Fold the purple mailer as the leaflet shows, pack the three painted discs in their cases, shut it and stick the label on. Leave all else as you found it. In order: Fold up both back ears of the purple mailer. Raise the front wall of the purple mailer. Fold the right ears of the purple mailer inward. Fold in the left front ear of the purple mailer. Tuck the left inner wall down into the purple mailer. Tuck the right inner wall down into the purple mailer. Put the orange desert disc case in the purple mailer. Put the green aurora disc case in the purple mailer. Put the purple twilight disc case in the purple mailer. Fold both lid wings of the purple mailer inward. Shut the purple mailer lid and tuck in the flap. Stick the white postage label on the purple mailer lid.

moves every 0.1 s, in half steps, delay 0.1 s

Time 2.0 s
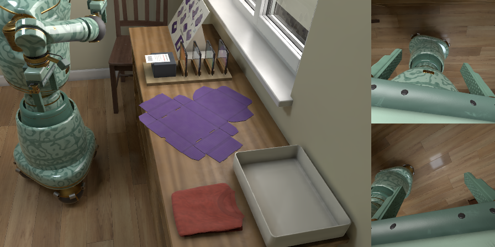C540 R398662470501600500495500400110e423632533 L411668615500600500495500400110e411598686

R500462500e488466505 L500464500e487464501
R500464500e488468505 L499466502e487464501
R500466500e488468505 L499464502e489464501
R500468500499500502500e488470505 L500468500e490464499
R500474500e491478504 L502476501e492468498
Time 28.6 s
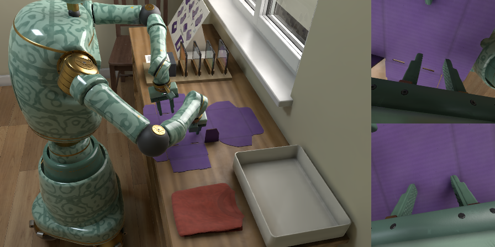C540 R510732512493594533598499521063e482667429 L485723529508600502403508478033e468648596

L476538497496500513494
L490526497
L498512499499500502494
L500504500
L502502501500500500494
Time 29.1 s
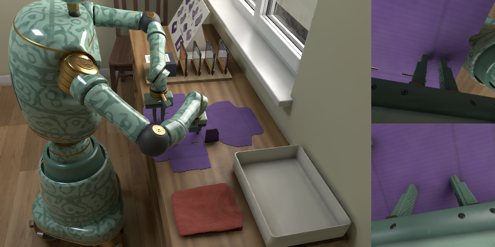C540 R510732512493594533598499521063e482667429 L480730528500600500403500478021e468652596

L502500501
L500500500500500500495
hold
L501500498500500500497
hold
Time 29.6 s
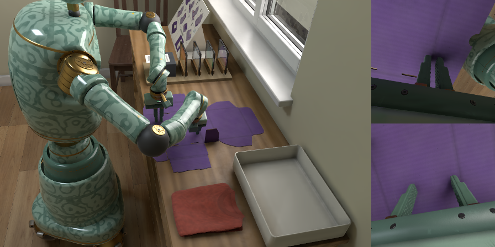C540 R510732512493594533598499521063e482667429 L480730528500600500403500478003e468653596

L502498501500500500497
hold
L500500500
hold
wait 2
L484496485504502487540
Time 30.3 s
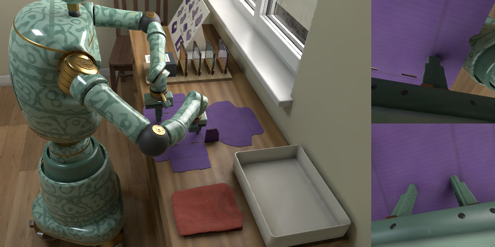C540 R510732512493594533598499521063e482667429 L480730528500600500403500478000e468653596

L467492470506502473540
L458494465507502469540
L459500468506502471516e498482441
L474512480503500482500e497514466
L491522493e497538495
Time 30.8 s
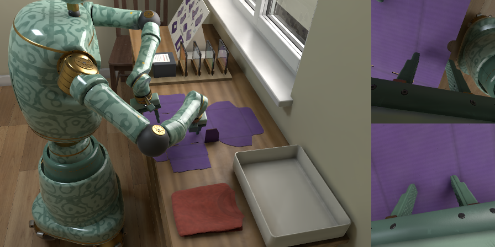C540 R510732512493594534598499521063e482667429 L472729521522598505405522480050e468647585

L498518499500500500500e499530504
hold
hold
hold
L512500503
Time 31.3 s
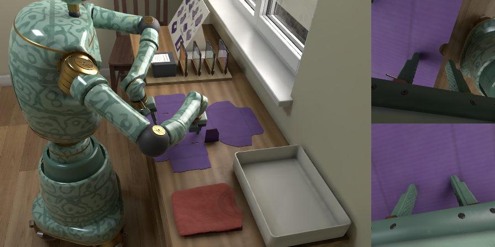C540 R510732512493594533598499521063e482668429 L470733520524597505405525479050e468653584

L519500506499498502500
L519500506
L513498504
L512492503
L510484503
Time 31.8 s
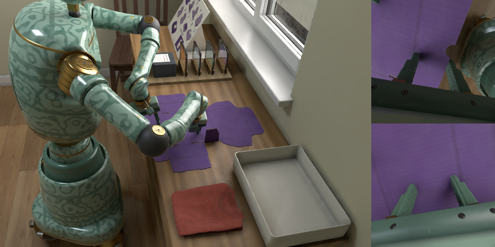C540 R510732512494594533598499521063e482668429 L473732521522597505405523479051e468653586

R496516499499500502500 L512474501
L514468502499500502500
L522464504
L530464504499498502500
L540466507
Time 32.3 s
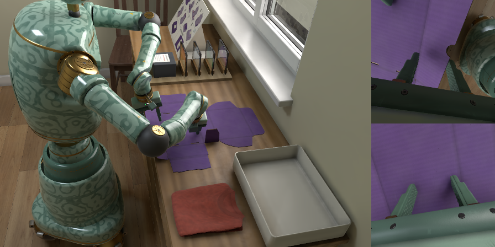C540 R510732512494594534598499520063e482668429 L476725522520598505404520479051e468647588

L548470507
L551476510
L552480513
L552492515
L551506517
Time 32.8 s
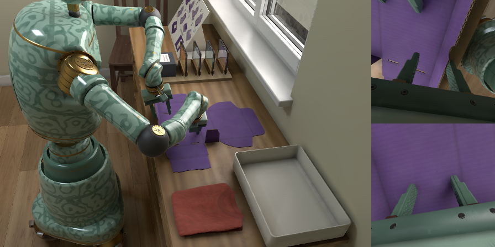C540 R510732512493594534598499520063e482668429 L486718524519598505404520478050e468645591

L548518522
L538522521501500498494
L502512515500500506500
L466504509498500514494
L445520503496500520500
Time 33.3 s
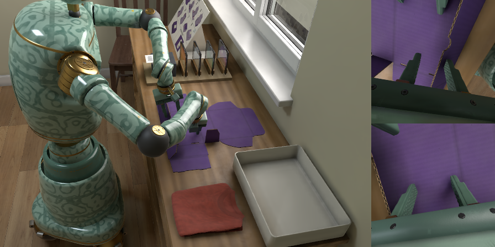C540 R510732512493594534598500520063e482668429 L492721528515599503404516478039e468649595

L442540498496500522494
L457546496497500518500
L476538497499500512494
L490526499
L498514499499500502494
